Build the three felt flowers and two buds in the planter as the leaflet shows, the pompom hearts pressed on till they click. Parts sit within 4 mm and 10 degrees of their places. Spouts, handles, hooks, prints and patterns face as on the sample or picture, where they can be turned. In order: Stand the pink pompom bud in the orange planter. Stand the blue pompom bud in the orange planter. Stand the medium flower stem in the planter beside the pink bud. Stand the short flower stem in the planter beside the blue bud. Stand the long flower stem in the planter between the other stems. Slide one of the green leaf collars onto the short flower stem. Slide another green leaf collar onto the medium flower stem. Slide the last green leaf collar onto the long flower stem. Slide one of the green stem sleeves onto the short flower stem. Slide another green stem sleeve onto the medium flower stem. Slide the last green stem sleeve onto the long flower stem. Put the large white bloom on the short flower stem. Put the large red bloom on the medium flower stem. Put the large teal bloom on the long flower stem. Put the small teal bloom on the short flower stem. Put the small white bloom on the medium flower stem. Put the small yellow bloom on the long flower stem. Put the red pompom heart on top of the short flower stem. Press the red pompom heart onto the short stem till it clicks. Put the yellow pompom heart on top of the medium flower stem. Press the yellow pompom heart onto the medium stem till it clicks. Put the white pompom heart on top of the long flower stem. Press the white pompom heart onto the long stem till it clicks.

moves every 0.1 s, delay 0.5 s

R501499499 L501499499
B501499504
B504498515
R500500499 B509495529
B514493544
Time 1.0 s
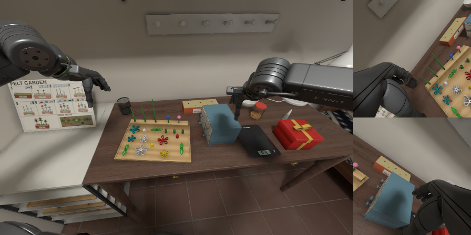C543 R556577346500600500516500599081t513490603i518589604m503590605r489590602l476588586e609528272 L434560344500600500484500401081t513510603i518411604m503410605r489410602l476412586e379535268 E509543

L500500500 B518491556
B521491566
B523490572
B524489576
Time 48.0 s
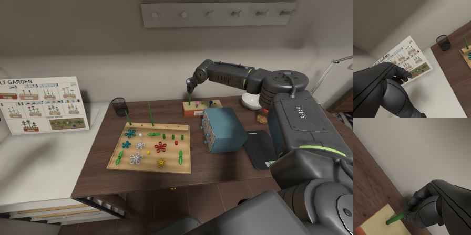C546 R520606407500600501466499594000t513534604i520543605m504549605r492534549l483532545e573550326 L385558296500600500535500406081t513510603i518411604m503410605r489410602l476412586e375533202 E479546

R501517499e495504503
R500515499e494504502
R500511499
hold
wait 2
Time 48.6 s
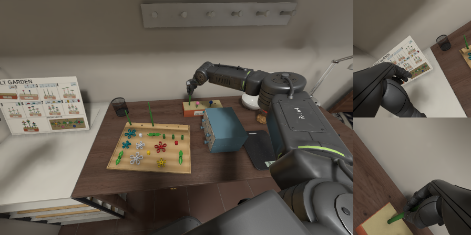C546 R520610408500600501466499594000t513534604i520543605m504549605r492534549l483532545e573551326 L385558296500600500535500406081t513510603i518411604m503410605r489410602l476412586e375533202 E479546

hold
Rt500504499i500499500m500498499
Rt500499500i500499500m500499500
Ri500501500m500501500
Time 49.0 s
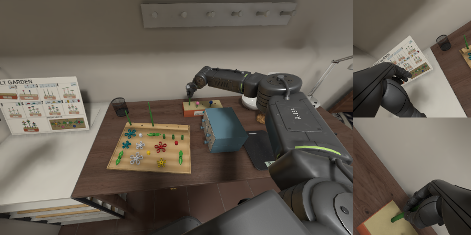C546 R520614407500600501466499594000t513534604i520543605m504549605r492534549l483532545e572552326 L385558296500600500535500406081t513510603i518411604m503410605r489410602l476412586e375533202 E479546

Rt500498500i500502500m500502500
Rt500498500i500503500m500503500
Rt500497500i500504500m500503500
Rt500491500i500513500m500508499r500500502l500500501
Rt500491500i500513500r500500503l500500503
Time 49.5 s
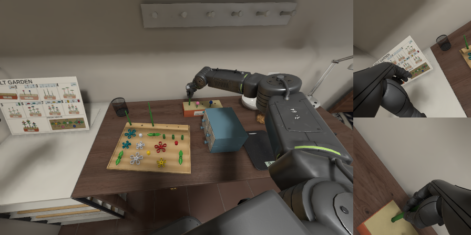C546 R520614407500600501466499594001t513532604i521542605m504549606r492534549l483532545e572552326 L385558296500600500535500406081t513510603i518411604m503410605r489410602l476412586e375533202 E479546

Rm501504500l500500502
Rt500496500
Rr500500502l500500501
hold
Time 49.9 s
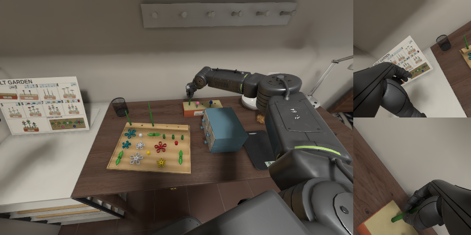C546 R520614407500600501466499594010t513529604i521548605m504554605r492534549l483532545e572552326 L385558296500600500535500406081t513510603i518411604m503410605r489410602l476412586e375533202 E479546

Rl500500501
Rr500500502l500500501
hold
Ri499500500
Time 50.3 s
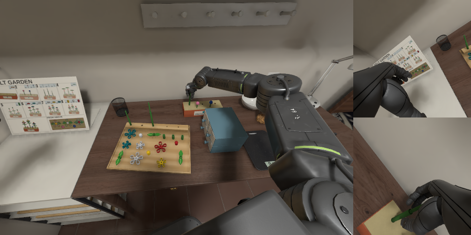C546 R520614407500600501466499594024t513521604i520558605m505558605r492534552l482532548e572552326 L385558296500600500535500406081t513510603i518411604m503410605r489410602l476412586e375533202 E479546

Rr500500501l500501501
hold
hold
R501490499
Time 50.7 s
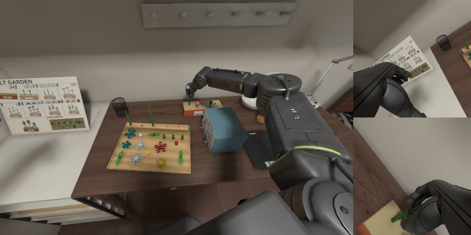C546 R520614407500600501466499594025t513521604i520558605m505558605r492534554l482532549e572552326 L385558296500600500535500406081t513510603i518411604m503410605r489410602l476412586e375533202 E479546

R501481499
R501472499
R500469498
R500468499
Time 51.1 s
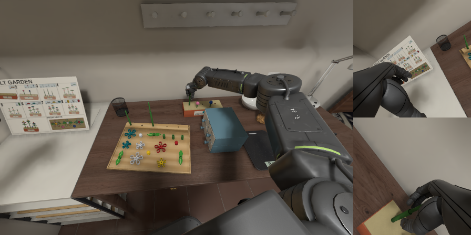C546 R520614407500600501466499594025t513521604i520558605m505558605r492534555l482533550e572552326 L385558296500600500535500406081t513510603i518411604m503410605r489410602l476412586e375533202 E479546

R500468499
R501467499
R499468498500499499500
R488470493
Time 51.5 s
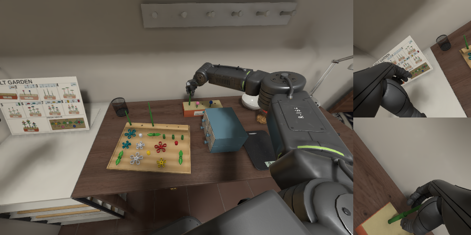C546 R520607407500600501466499594025t513521604i520558605m505558605r492534555l482533550e573549326 L385558296500600500535500406081t513510603i518411604m503410605r489410602l476412586e375533202 E479546

R474474487500497500500e490484502
R457483481500495500500
R445491476500492500500
R438499473500491500500
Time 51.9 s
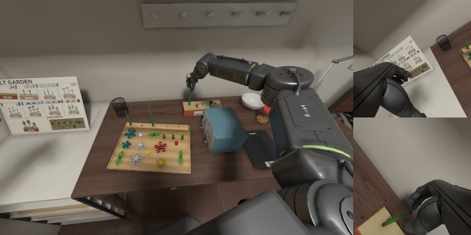C546 R520597407500600501466499594025t513521604i520558605m505558605r492534555l482533550e574546325 L385558296500600500535500406081t513510603i518411604m503410605r489410602l476412586e375533202 E479546

R436503471500491500500
R436506471500491500500e467500507
R436506471500492500500e462499507
R436507471500492501500e460499506
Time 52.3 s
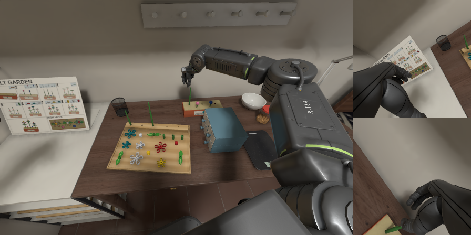C546 R509590403500600501461499592025t513521604i520558605m505558605r492534555l482533550e570541326 L385558296500600500535500407081t513510603i518411604m503410605r489410602l476412586e375533202 E479546

R436507471500492501500
R436508471500492501500
R436508471500492500500
R437509471500492500500
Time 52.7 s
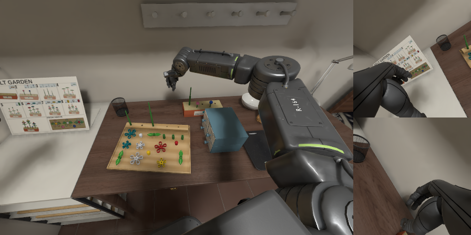C546 R488592394501600501452499588025t513521604i520558605m505558605r492534555l482533550e560541328 L385558296500600500535500407081t513510603i518411604m503410605r489410602l476412586e375533202 E479546

R437510471499492500500e450507495
R438511472499491501500e448508493
R440512473500491501500
R448513476500493501500
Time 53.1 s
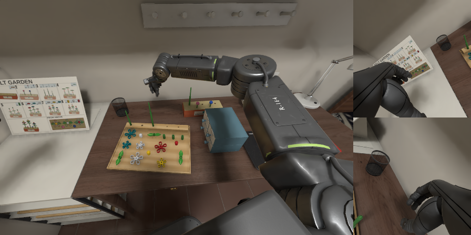C546 R467594385500600501445499583025t513521604i520558605m505558605r492534555l482533550e547542330 L385558296500600500535500407081t513510603i518411604m503410605r489410602l476412586e376533202 E479546

R457514480500495500500
R471514486
R483512491
R493508495501499501500
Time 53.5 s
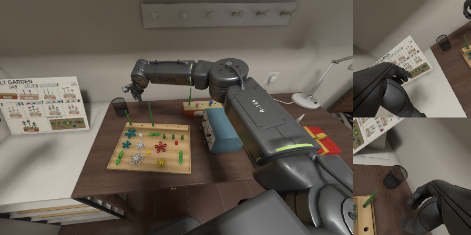C546 R445599375500600500436500577025t513521604i520558605m505558605r492534555l482533550e531544328 L385558296500600500535500407081t513510603i518411604m503410605r489410602l476412586e376533202 E479546

R498504497
hold
hold
hold
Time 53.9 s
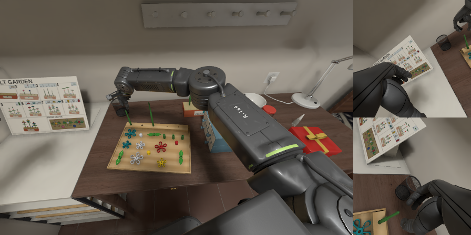C546 R435602371501600500434501575025t513521604i520558605m505558605r492534555l482533550e520548325 L386558296500600500535500407081t513510603i518411604m503410605r489410602l476412586e376533203 E479546

hold
hold
R503499500
hold
hold
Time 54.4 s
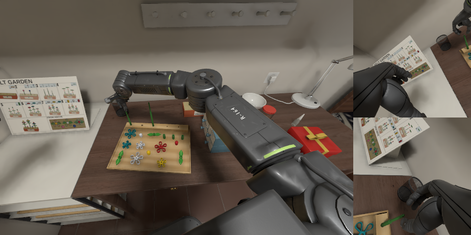C546 R434604371500600500433500574025t513521604i520558605m505558605r492534555l482533550e519549325 L385558296500600500535500407081t513510603i518411604m503410605r489410602l476412586e376533203 E479546

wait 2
R502508499
R502518499
R502528499
R502533499
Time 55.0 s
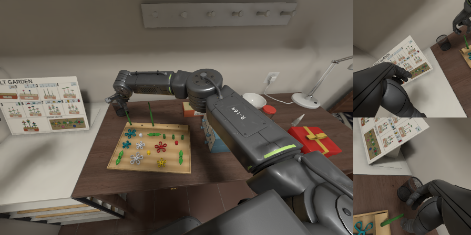C546 R434604371500600500433500574025t513521604i520558605m505558605r492534555l482533550e520549325 L386558296500600500535500406081t513510603i518411604m503410605r489410602l476412586e376533203 E479546

R502535499
R502535499e492518496
R501531499
R501525499
R501518499
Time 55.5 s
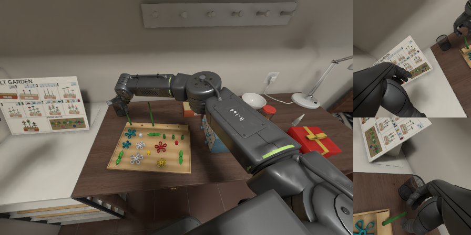C546 R435610371500600500433500574025t513521604i520558605m505558605r492534555l482533550e519553325 L386558296500600500535500406081t513510603i518411604m503410605r489410602l476412586e376533203 E479546

R502513499
R502507499
hold
R501501499
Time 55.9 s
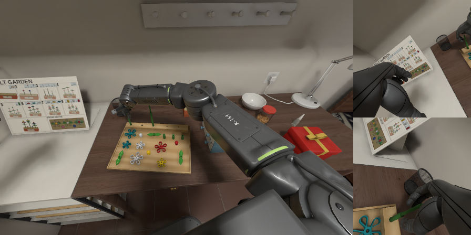C546 R435622371500600500433500574025t513521604i520558605m505558605r492534555l482533550e517558324 L386558296500600500535500406081t513510603i518411604m503410605r489410602l476412586e376533202 E479546

hold
hold
hold
Rt500503501i500496500m500495500
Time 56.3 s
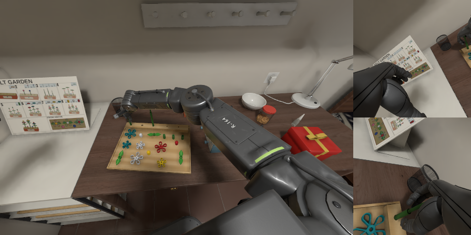C546 R435625371500600500433500574025t513521604i520558605m505558605r492534555l482533550e517560323 L386558296500600500535500406081t513510603i518411604m503410605r489410602l476412586e376533203 E479546

hold
Rt500504500i500496500m500494499
R501498499t500505500i500496500m500494500
Rt500505500i500496500m500495500
Rt500504500i500495500m500495500
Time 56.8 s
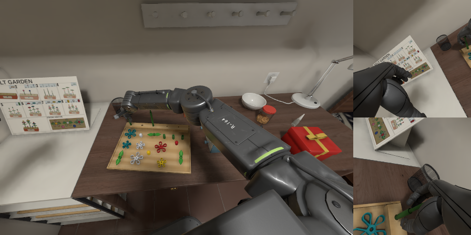C546 R435625371500600500433500575024t513521604i520558605m505558605r492534555l482533550e517561323 L386558296500600500535500406081t513510603i518411604m503410605r489410602l476412586e376533203 E479546

R502499499t499505500i500495500m500495500
Rt499505500i500495500m500495500
Rt500505500i500495500m500495500
Rt500503499i500499499m500499499
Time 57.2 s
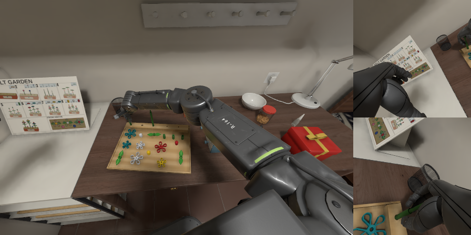C546 R435625371500600500433500574013t513526605i520553605m505550605r492534555l482533550e517560323 L386558296500600500535500406081t513510603i518411604m503410605r489410602l476412586e376533203 E479546

Rt501507497i499498498m500498498r500500499l500500499
Rt501512495i499496498m500496497r500500497l501500498
Rt501511496
Rt501509497i499494498l501500498
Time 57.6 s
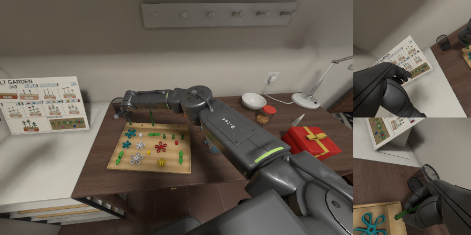C546 R435625371500600500433500574004t512530605i520548606m505545606r492534555l482533550e517560323 L386558296500600500535500406081t513510603i518411604m503410605r489410602l476412586e376533203 E479546

Ri498492497r500500498l500500498
Rr499500498
hold
Rm500499500r500500498l500501498
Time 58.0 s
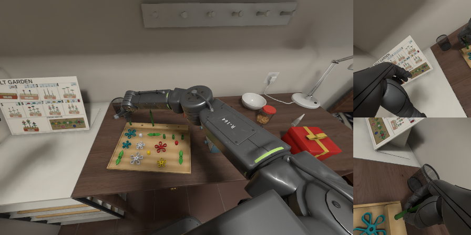C546 R435625371500600500433500574000t513533604i520549605m505543604r492534553l482533548e517560323 L386558296500600500535500406081t513510603i518411604m503410605r489410602l476412586e376533203 E479546

Rl501499500
Ri499495498
Rl501499500
Rl501499501
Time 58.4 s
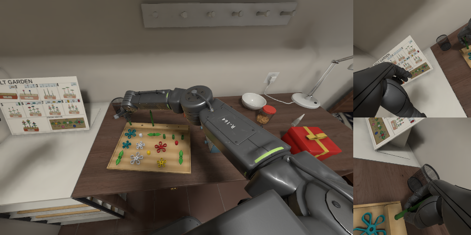C546 R435625371500600500433500574000t513533604i520548605m505542604r492534551l482533546e517560323 L386558296500600500535500406081t513510603i518411604m503410605r489410602l476412586e376533203 E479546

hold
hold
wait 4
R501493499
R501486499
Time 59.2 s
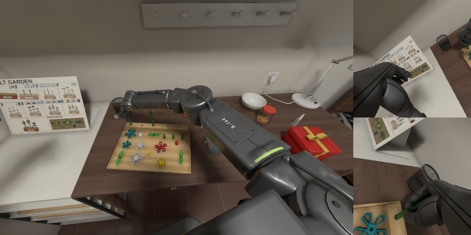C546 R435625371500600500433500574000t513533604i520549605m505542604r492534550l483531546e517560323 L386558296500600500535500406081t513510603i518411604m503410605r489410602l476412586e376533203 E479546

R501480499
R502478499
R502475499500501500500
R503471499500502500500
R506460500500503500500
R511449502500505500500e513469504
R524445506500506500500e523464507
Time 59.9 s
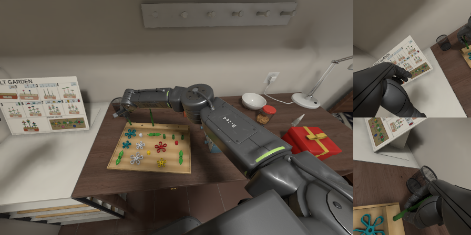C546 R435621371500600500433500574000t513533604i520549605m505542604r492534550l483531546e518558324 L386558296500600500535500406081t513510603i518411604m503410605r489410602l476412586e376533203 E479546

R537447511500507500500
R551459515499509500500
R561471518499510501500
R567484520499510501500
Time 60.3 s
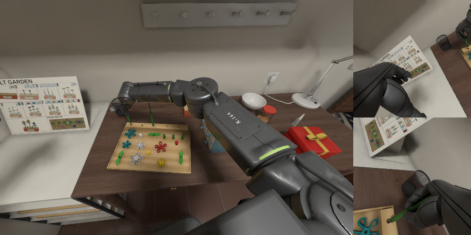C546 R435611371500600500435500576000t513533604i520549605m505542604r492534550l483531546e520551325 L386558296500600500535500406081t513510603i518411604m503410605r489410602l476412586e376533202 E479546

R569492521500509500500e555492504
R570497521500509500500e554495501
R570499521500508500500e551497499
R570499521500508500500e549500497
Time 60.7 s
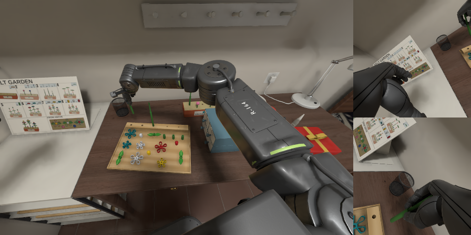C546 R449595375499600500443499582000t513533604i520549605m505542604r492534550l483531546e533542328 L386558296500600500535500406081t513510603i518411604m503410605r489410602l476412586e376533203 E479546

R570500521499508500500e548501494
R570500521500508500500e546502492
R570499520500508500500e544502490
R570500521500508500500
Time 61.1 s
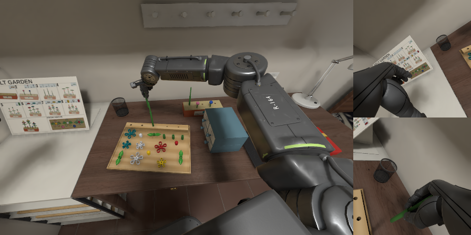C546 R468593381499600501450499587000t513533604i520549605m505542604r492534550l483531546e551539329 L385558296500600500535500406081t513510603i518411604m503410605r489410602l476412586e376533202 E479546

R569500520500508500500
R569501521500508500500
R569501521500508500500
R569501521500508500500e528506488
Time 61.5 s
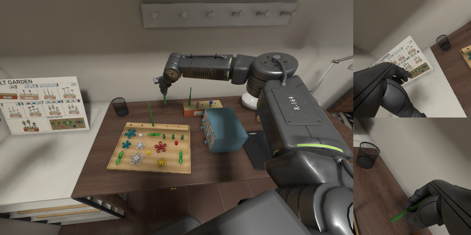C546 R490593389498600501458499591000t513533604i520549605m505542604r492534550l483531546e567540327 L385558296500600500535500406081t513510603i518411604m503410605r489410602l476412586e376533202 E479546

R569501521500508500500e525505488
R569501520500508500500e522503488
R569502520500508500500e519505489
R569504520500509500500e515505491
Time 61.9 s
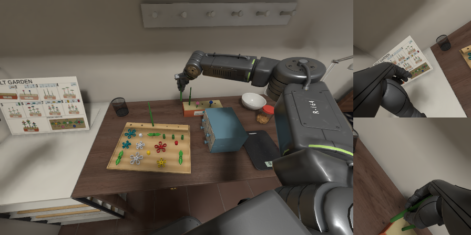C546 R512593395498600501466499594000t513533604i520549605m505542604r492534550l483531546e579542323 L385558296500600500535500406081t513510603i518411604m503410605r489410602l476412586e375533202 E479546

R567508520500510500500
R561516518501510500500
R553524516501508500500
R539531511501506500500
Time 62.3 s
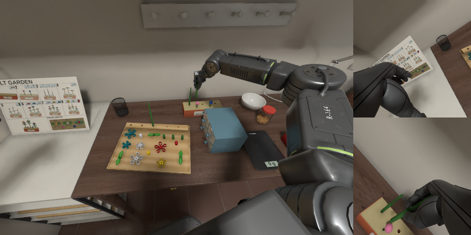C546 R534594402498600501475499597000t513533604i520549605m505542604r492534550l483531546e587544319 L385559296500600500535500406081t513510603i518411604m503410605r489410602l476412586e375534202 E479546

R526534507501505500500
R514530503
R507523501
R502513500500501500500
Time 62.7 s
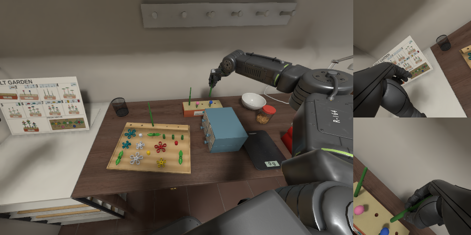C546 R557598410497600501486499599000t513533604i520549605m505542604r492534550l483531547e590546317 L385558296500600500535500406081t513510603i518411604m503410605r489410602l476412586e375533203 E479546

hold
hold
hold
hold
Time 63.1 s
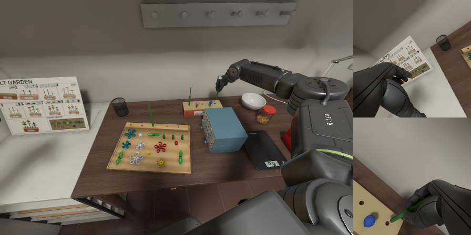C546 R563608412497600502490498599000t513533604i520549605m505542604r492534550l483531547e590551317 L385558296500600500535500406081t513510603i518411604m503410605r489410602l476412586e375533202 E479546

hold
hold
R499499498
hold
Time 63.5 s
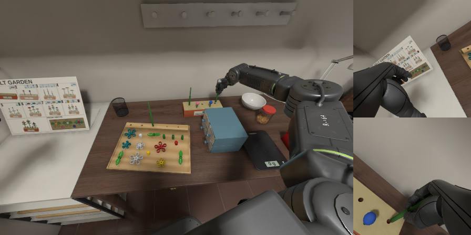C546 R564610412497600501491498600000t513533604i520549605m505542604r492534550l483531547e589552318 L385558296500600500535500406081t513510603i518411604m503410605r489410602l476412586e375533202 E479546

R499499498
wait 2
R500501498
R499503497501500501500
R499505497
R500505498
R500505499
R500504500
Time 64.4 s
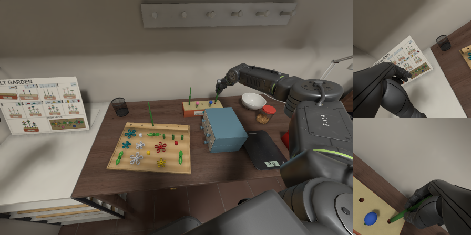C546 R563610412497600501491498600000t513533604i520549605m505542604r492534550l483531547e589552318 L385558296500600500535500406081t513510603i518411604m503410605r489410602l476412586e375533202 E479546

R500503500
R501503500
R501503500
hold
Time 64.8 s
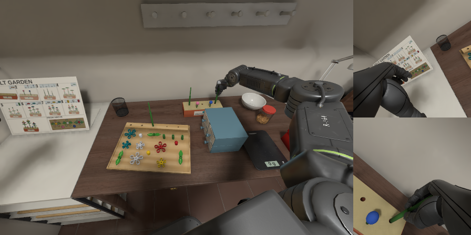C546 R563612411496600502491498600000t513533604i520549605m505542604r492534550l483531547e590552317 L385558296500600500535500406081t513510603i518411604m503410605r489410602l476412586e375533202 E479546

R500501499
hold
hold
hold
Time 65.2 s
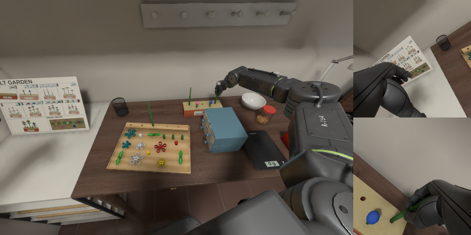C546 R563613412496600502491498600000t513533604i520549605m505542604r492534550l483531547e589553318 L385558296500600500535500406081t513510603i518411604m503410605r489410602l476412586e375533202 E479546

R500506499
R500512499
R500517499
R500517499
R500515498
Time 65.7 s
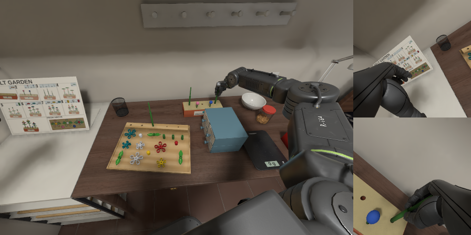C546 R563614412496600502491498600000t513533604i520549605m505542604r492534550l483531547e589553318 L385558296500600500535500406081t513510603i518411604m503410605r489410602l476412586e375533202 E479546

R500510499
R500506499
hold
hold
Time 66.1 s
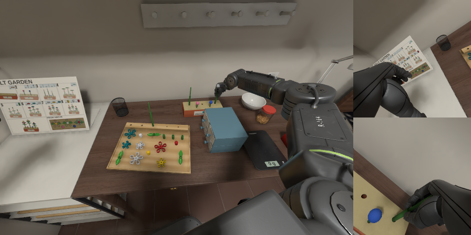C546 R563618412496600502491498600000t513533604i520549605m505542604r492534550l483531547e588555318 L385558296500600500535500406081t513510603i518411604m503410605r489410602l476412586e375533203 E479546

hold
Rt501506498i499496499
Rt500502500i500499500m500499500
Rt500499500i500501500m500501500
